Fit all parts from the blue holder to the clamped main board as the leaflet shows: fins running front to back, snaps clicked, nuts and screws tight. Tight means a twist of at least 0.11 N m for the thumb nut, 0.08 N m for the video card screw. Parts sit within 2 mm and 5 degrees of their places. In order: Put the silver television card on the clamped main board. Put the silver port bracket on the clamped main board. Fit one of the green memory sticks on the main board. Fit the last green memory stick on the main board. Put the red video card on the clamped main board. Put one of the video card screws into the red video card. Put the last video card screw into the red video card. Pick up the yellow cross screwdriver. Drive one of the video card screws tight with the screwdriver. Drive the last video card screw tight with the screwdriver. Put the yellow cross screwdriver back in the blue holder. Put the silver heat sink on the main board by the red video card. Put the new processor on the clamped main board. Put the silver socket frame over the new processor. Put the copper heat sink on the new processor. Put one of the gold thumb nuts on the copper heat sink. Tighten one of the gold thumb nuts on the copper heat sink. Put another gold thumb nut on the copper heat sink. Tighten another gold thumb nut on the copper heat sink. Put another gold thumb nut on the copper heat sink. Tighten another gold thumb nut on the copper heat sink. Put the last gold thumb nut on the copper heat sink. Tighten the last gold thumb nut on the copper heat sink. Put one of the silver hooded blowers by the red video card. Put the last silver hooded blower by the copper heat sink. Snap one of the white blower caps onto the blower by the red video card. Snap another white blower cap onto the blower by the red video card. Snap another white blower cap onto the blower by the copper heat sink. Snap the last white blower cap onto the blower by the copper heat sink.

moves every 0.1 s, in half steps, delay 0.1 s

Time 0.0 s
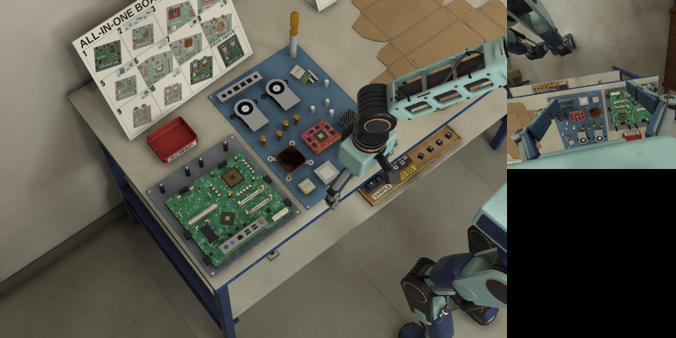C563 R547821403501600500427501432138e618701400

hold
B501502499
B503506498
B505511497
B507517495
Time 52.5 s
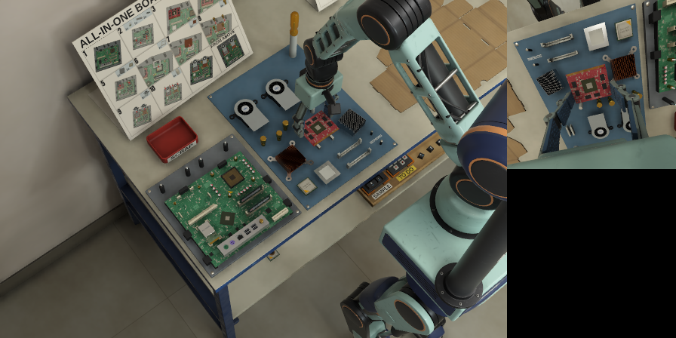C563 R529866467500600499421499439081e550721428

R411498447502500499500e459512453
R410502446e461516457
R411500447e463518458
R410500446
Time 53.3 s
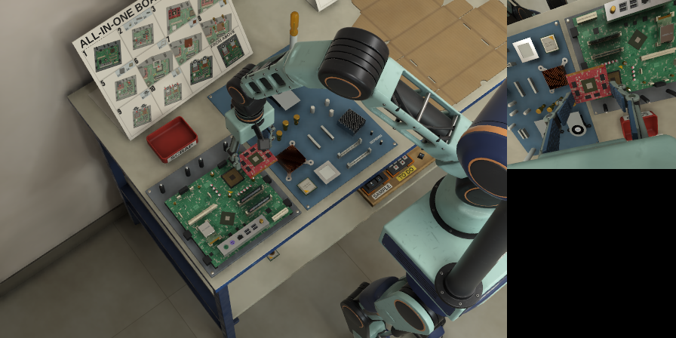C563 R490864444502600500420501439081e533729408

R413500446
R413500446
R410502446
R419510451
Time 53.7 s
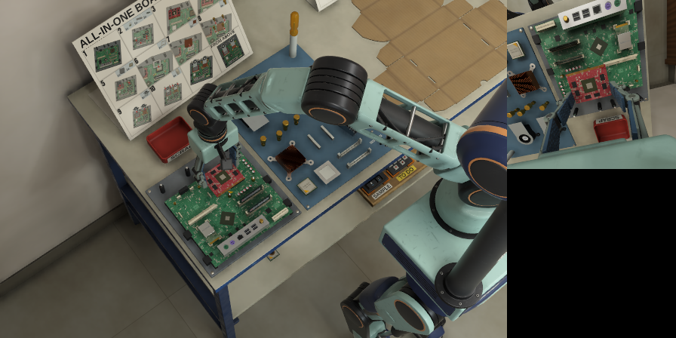C563 R470864432502600500420501439081e526736400

R433520458
R458532475
R477538487
R492532496
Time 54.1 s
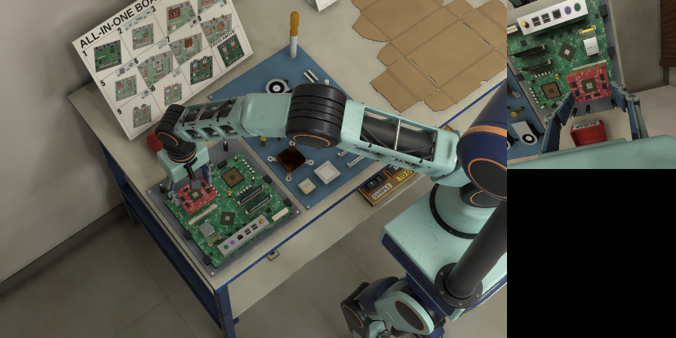C563 R455868424502600500420502440081e519747396

R497518500
R500508500
R501504502
hold
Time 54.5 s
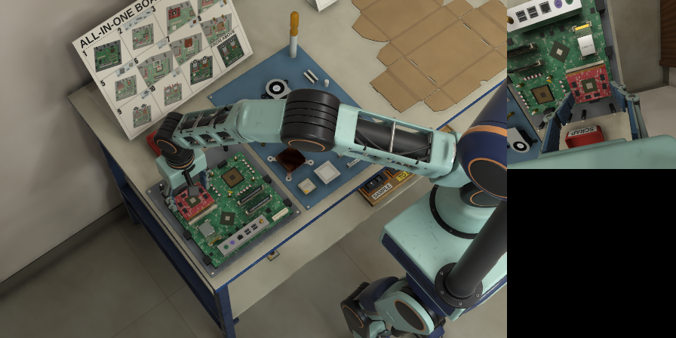C563 R454873423501600500420501440081e518750397

hold
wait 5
R499502498
R500504497
R500508497
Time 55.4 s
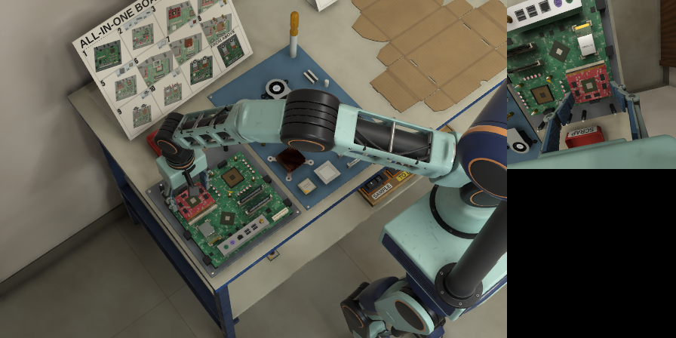C563 R454874423501600500420501440081e518751397

R500510500498498501500
R500510500
R501510502
R500510500
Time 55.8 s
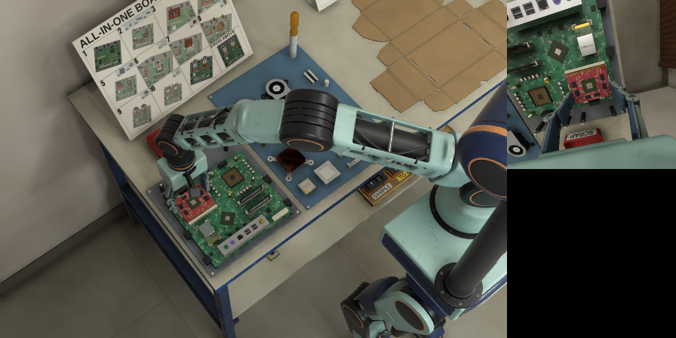C563 R454876423500600500421500439081e518751397

R500510500
R500512500
hold
hold
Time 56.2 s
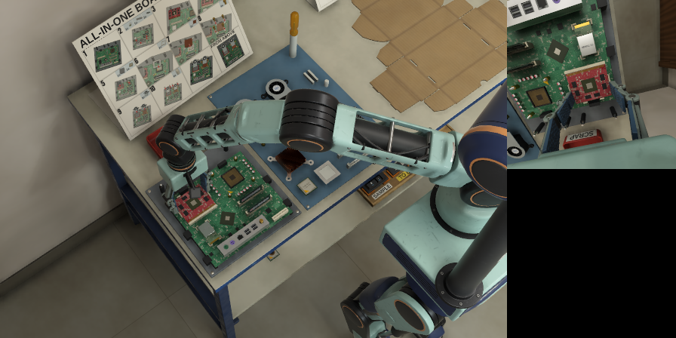C563 R454876423500600499421500439081e517752398

R500506500
R500504500502500499510
R500502500502500499507
hold
hold
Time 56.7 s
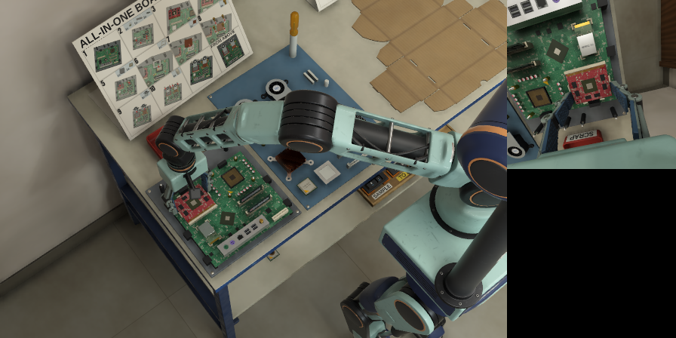C563 R454877423501600500421501439088e517752397

R500496500
R500482500
R503464500e510476493
R519450505500494500500e519456495
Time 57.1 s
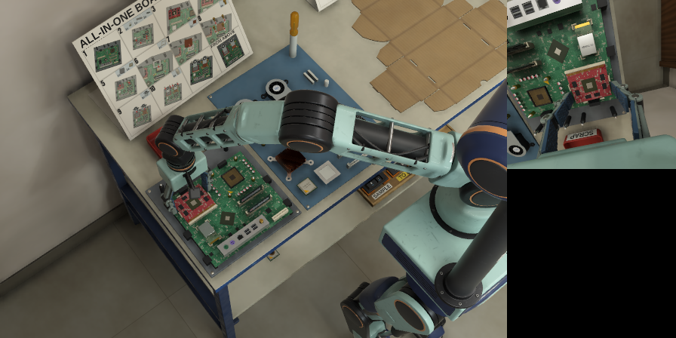C563 R454875423501600500421501439088e518751397

R540448512500484500460e530442502
R570460525500474500460e538434516
R593482532499466498460e542436525
R601494536499462498460
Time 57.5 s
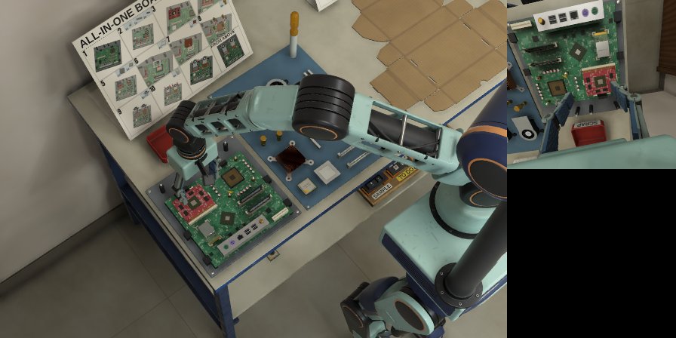C563 R463865426500600500429500430080e524739398

R602500535502462499460
R602500535502462499460
R605500535500460497500
R602498535499462498500
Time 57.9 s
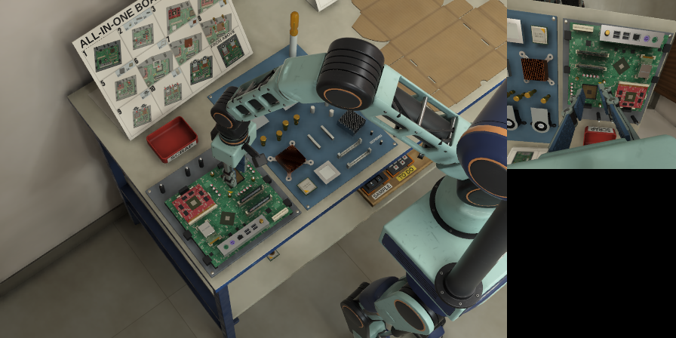C563 R486865433500600500452500412025e534727405

R605500535499462498500
R602500535500462497500
R602500535500460497500
R602500535502460499500
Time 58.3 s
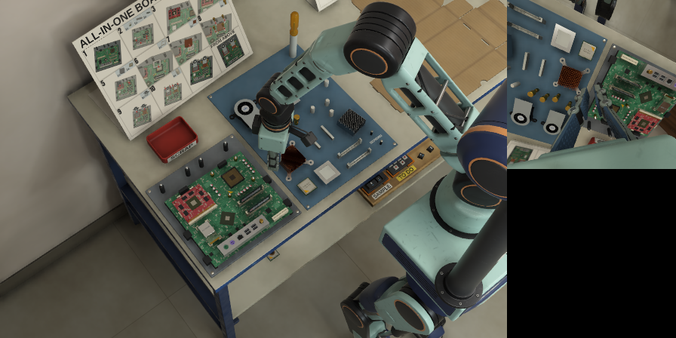C563 R508864441500600500480500402014e545719415

R604500536500462500500
R605500535499462498500
R602500535500462497500
R604498533500460497500
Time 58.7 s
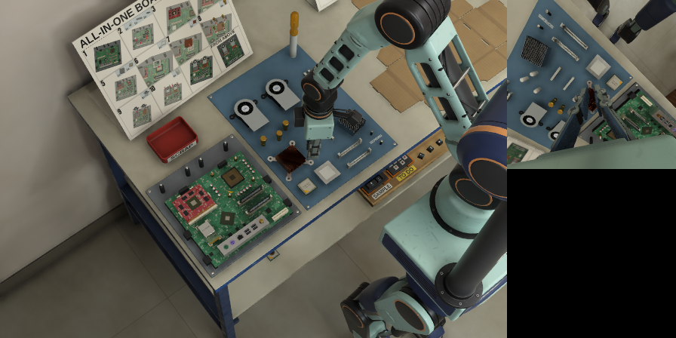C563 R531864448499600500510500400014e558714426

R604498533499460498500
R602500535500462500500
R602502535502462499500
R596508532500464497500
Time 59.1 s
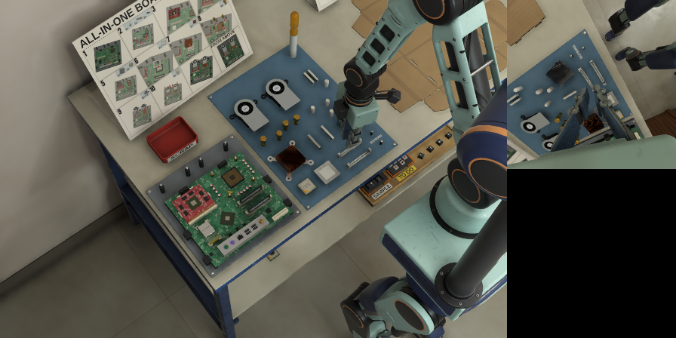C563 R554864456500600500539500408014e574712434

R582516528499470498500
R555530518499480498500
R530542510502488499500
R511536504
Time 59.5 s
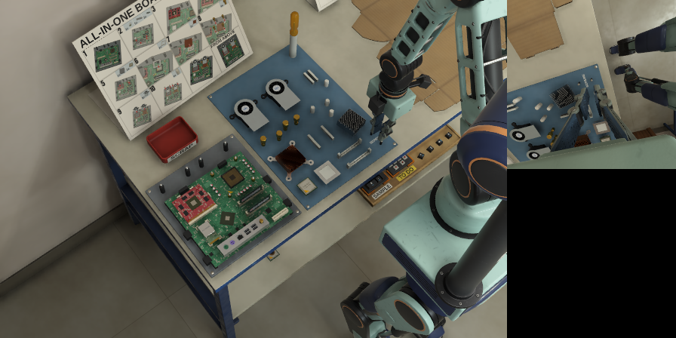C563 R571868461500600499559499419014e585714443

R504522502
R501510502
hold
R500502500
